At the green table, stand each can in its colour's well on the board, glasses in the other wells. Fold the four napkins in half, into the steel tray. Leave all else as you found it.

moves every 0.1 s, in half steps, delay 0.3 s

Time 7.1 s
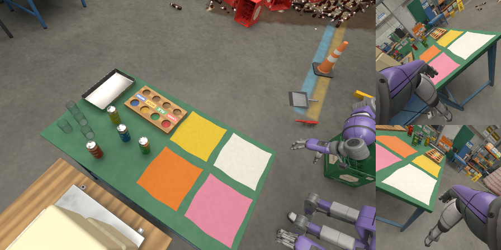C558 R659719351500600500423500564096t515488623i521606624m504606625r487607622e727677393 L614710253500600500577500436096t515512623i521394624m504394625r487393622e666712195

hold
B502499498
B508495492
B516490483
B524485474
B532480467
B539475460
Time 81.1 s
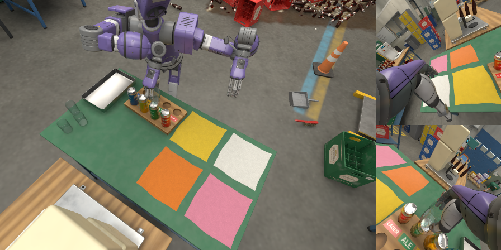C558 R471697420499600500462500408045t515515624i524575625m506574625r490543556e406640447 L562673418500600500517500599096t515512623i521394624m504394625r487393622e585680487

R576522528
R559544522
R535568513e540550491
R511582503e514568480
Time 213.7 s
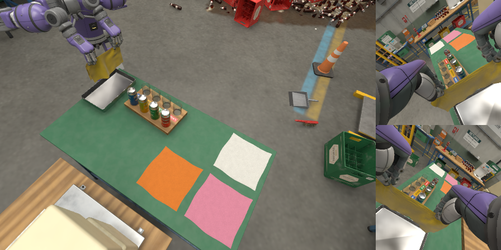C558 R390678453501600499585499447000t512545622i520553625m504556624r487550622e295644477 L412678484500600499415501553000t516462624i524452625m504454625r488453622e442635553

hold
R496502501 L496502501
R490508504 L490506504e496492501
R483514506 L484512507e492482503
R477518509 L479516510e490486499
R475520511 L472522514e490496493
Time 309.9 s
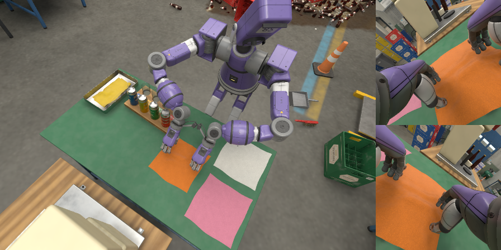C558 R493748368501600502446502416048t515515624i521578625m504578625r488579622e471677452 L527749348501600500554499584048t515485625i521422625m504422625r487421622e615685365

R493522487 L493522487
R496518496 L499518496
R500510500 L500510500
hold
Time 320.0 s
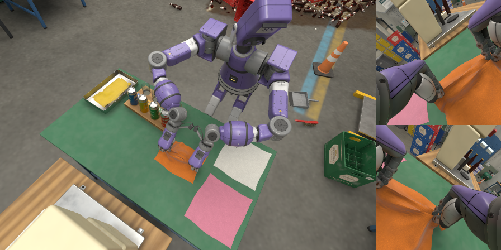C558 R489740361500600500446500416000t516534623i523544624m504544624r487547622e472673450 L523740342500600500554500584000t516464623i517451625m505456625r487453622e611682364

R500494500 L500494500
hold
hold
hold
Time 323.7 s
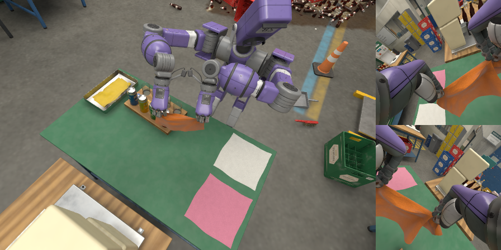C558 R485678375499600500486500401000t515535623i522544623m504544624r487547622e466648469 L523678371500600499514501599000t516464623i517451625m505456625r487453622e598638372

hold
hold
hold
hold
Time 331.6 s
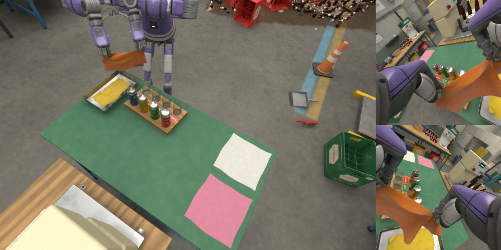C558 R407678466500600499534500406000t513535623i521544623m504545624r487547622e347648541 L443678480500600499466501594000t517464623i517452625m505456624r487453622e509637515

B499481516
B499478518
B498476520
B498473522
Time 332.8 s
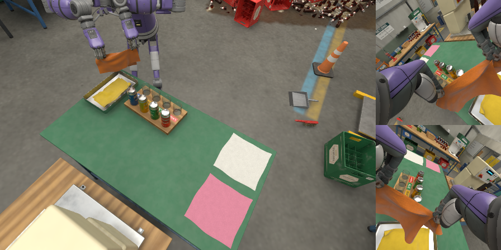C558 R401678463500600499550500413000t513536623i521544623m504545624r487547622e329648526 L434678483500600499450501587000t517464623i517452625m505457624r487453622e493637529

B497460532
B498460532
B498460532
B497460532
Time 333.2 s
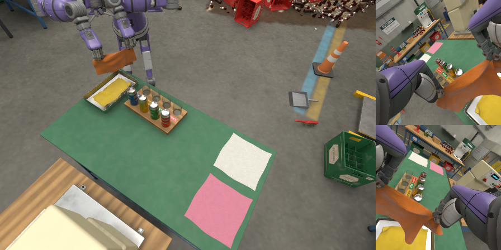C558 R398678461500600499558500419000t513536623i521544623m504545624r487547622e321648517 L429678484500600500442501582000t517464623i517452625m505457624r487453622e484637535

B497461532
B497461532
B498462531
B498463530
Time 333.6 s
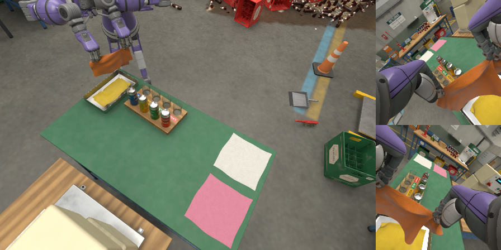C558 R395678458500600500566500425000t512536623i521544623m504545624r487547622e313648507 L423678484500600500435501576000t518464623i517452625m505457624r487453622e473637541

B498464529
B497465528
B497467527
B498468526
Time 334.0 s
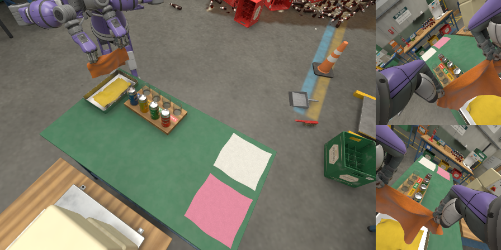C558 R392678455500600499573500431000t512536623i521543623m504546624r487547622e306648496 L418678484501600500428501569000t518464623i517452625m505457624r487453622e463637545

B498470524
B498472522
B498474521
B498477519
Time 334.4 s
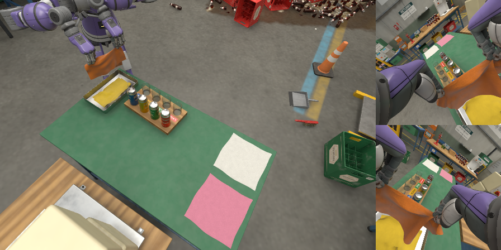C558 R390678453500600499578500437000t512536623i521543623m504546624r487547622e301648487 L414678484501600500422501563000t518464623i517452625m505457624r487453622e453637548

B498479517
B498482515
B499484513
B499487510
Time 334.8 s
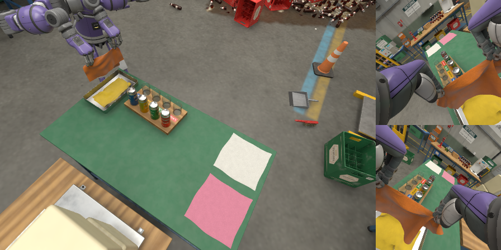C558 R389678451500600499581500442000t512536623i521543623m504546624r487547622e297648479 L411678483501600500419501558000t518464623i517452625m505458624r487453622e445637550

B499491508
B499494506
B500496503
hold
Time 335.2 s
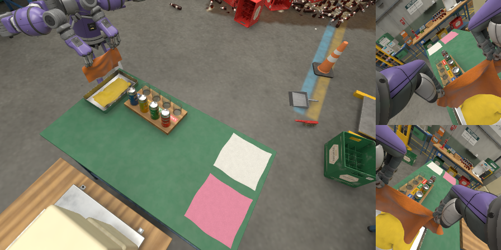C558 R388678449500600500584500445000t512536623i521543623m504546625r487547622e296648474 L409678482501600500417501555000t518464623i517452625m505458623r487453622e440637551

hold
hold
hold
hold
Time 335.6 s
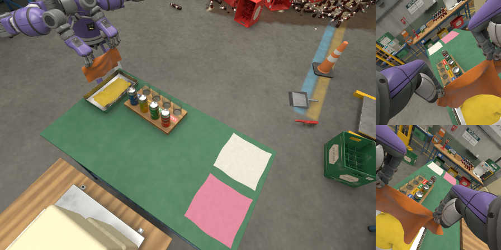C558 R388678449500600500584500446000t512536623i521543623m504546625r487547622e295648472 L408678482501600500416501555000t518464623i517452625m505458623r487453622e439637551

hold
hold
hold
hold
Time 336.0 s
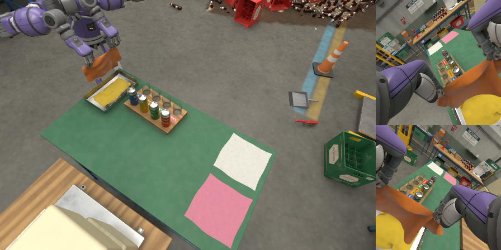C558 R388678449500600499584500446000t512536623i521543623m504546625r487547622e295648472 L408678482501600500416501555000t518464623i517452625m505458623r487453622e439637551

hold
hold
hold
hold
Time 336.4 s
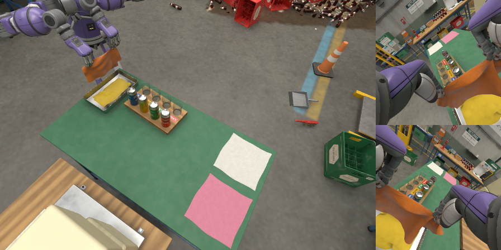C558 R388678449500600499584500446000t512536623i521543623m504546625r487547622e295648472 L408678482501600500416501555000t518464623i517452625m505458623r487453622e439637551

hold
hold
hold
R494504503 L494504503
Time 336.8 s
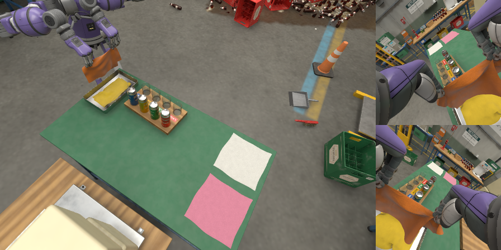C558 R388678449500600499584500446000t512536623i521543623m504546625r487547622e295648472 L408678482501600500416501555000t518464623i517452625m505458623r487453622e439637551

R487510507 L487510507e497490503
R480514511 L480514511e493482504
R475516514 L475516514e489474506
R469522517501500501500 L470520518e486474503
R466524520 L466522520e487482499
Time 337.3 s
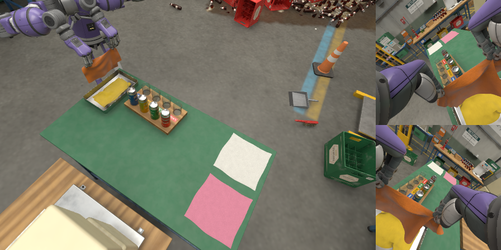C558 R387679450500600499584500446000t512536623i521543623m504546625r487547622e294649472 L407679483501600500416501555000t518464623i517452625m505458623r487453622e439637551

R465528521 L465528519501502501500
R465530521 L465530519
R468530519 L466530520
R469534517500502500500 L469532520
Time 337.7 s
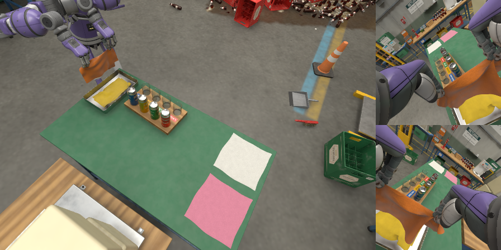C558 R381683454500600500584500446000t512536623i521543623m504546625r487547622e287651473 L401683487501600500416501555000t518464623i517452625m505458623r487453622e436632551

R473538516 L473538516
R477540514 L477542511
R482544510 L482544510
R486546509 L487546507
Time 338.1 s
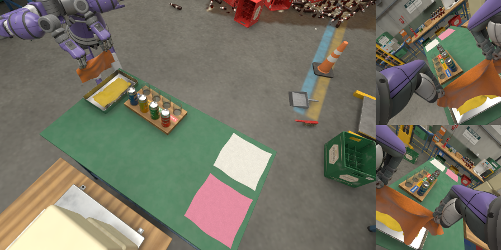C558 R373690458500600500584500445000t512536623i521543623m504546625r487547622e279655475 L394690491500600500417500555000t518464623i517452625m505458623r487453622e434634548

R490548504 L492548506e497516489
R494550503 L493550504
R496548501 L496548501
R497548503e496510501 L499548501
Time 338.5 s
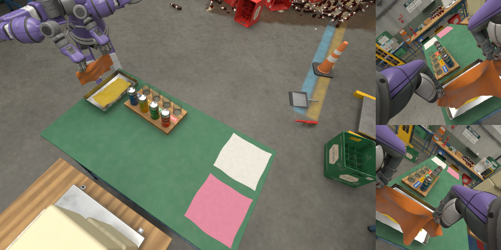C558 R369699460500600500583500445000t512536623i521543623m504546625r487547622e274659477 L390699493500600500417500555000t518464623i517452625m505458623r487453622e433638545

R499542501 L499542501
R500532500 L499532501
R499524501 L499524501
R499518501 L499516501
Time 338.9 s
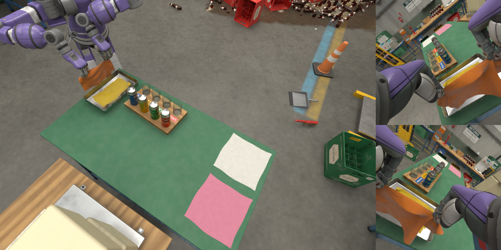C558 R368710461500600500583500445000t512536623i521543623m504546625r487547622e272663477 L389710494500600500417500555000t518464623i517452625m505458623r487453622e432643542

L499510501
hold
R500500500
hold
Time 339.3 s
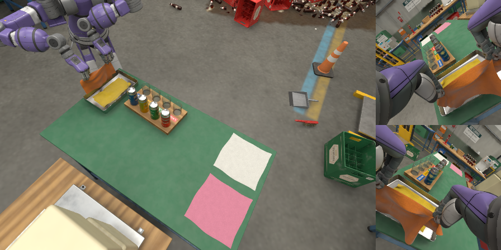C558 R368716461500600500583500445000t512536623i521543623m504546625r487547622e272664477 L388716494500600500417500555000t518464623i517452625m505458623r487453622e432646540

hold
hold
hold
hold
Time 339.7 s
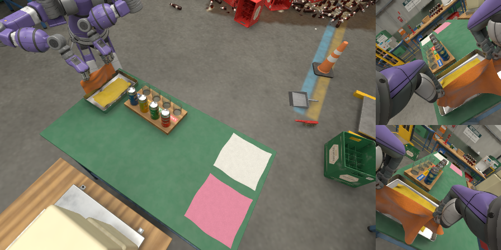C558 R368716461500600500583500445000t512536623i521543623m504546625r487547622e272665477 L388716494500600500417500555000t518464623i517452625m505458623r487453622e432646540

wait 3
R500504500 L501504499
R501510499 L501508499499500499500
R503514497499500499500 L503514497
R504516499 L504518499499500499500
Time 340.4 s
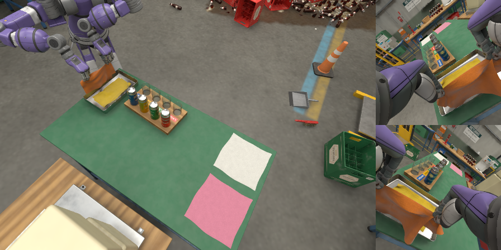C558 R368716461500600500583500445000t512536623i521543623m504546625r487547622e272665477 L388716494500600500417500555000t518464623i517452625m505458623r487453622e432646540

R506520497499500499500 L506520497499500499500
R508522494497500497500 L508522494497500497500
R513522493499500496500 L513522493499500496500
R514520491499498496500 L514518491499500496500
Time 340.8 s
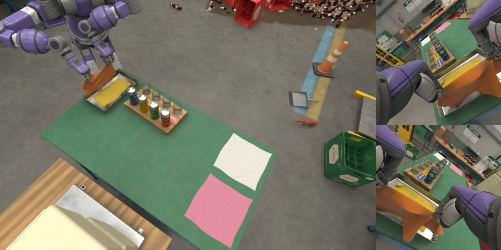C558 R369719461501600499583499445000t512536623i521543623m504546625r487547622e272666477 L389719494501600499417501555000t518464623i517452625m505458623r487453622e432648540

R514518491497498497500 L514518491497500497500
R516518490496500496500 L514518491497500497500
R517518491 L516518490499500496500e497504497
R514518491499500496500 L516518490499500496500
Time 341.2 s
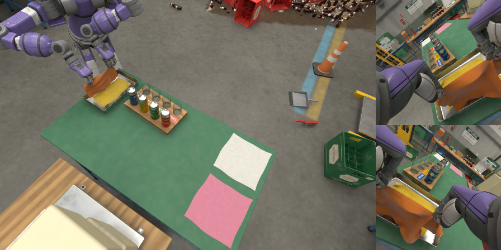C558 R371723459503600498584496445000t512536623i521543623m504546625r487547622e274668476 L392723492504600498417504555000t518464623i517452625m505458623r487453622e432651539

R514516489497500494500 L516516490496500496500
R516516490 L517516491496500496500
R517516491497500497500 L517516491497500497500
R517518491496500496500 L517518491497500497500
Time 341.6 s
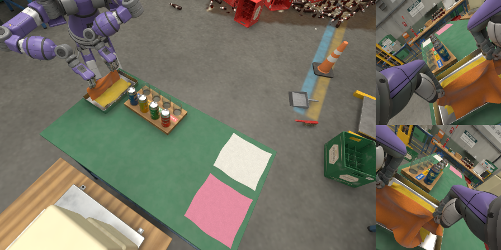C558 R375727457506600496583493445000t512536623i521543623m504546625r487547622e276670475 L395727490506600497417507555000t518464623i517452625m505458623r487453622e432652539

R514518491 L516518490499500496500
R516518490499500496500 L516518490499500496500
R516518490497500494500 L516518490497500497500
R516516490 L514516491497500497500
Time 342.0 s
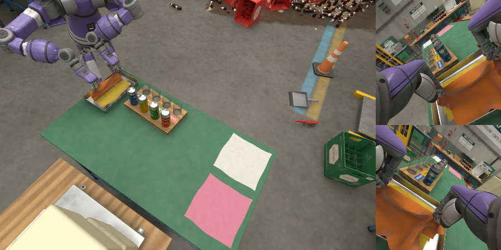C558 R378731455509599494583490446000t512536623i521543623m504546625r487547622e279672474 L399731488509599494417511555000t518464623i517452625m505458623r487453622e433654539

R514514491497500497500 L513514493497500497500
R510512493 L511512494499500496500
R507508496497500497500 L508508494
R506504497 L504506496499500499500
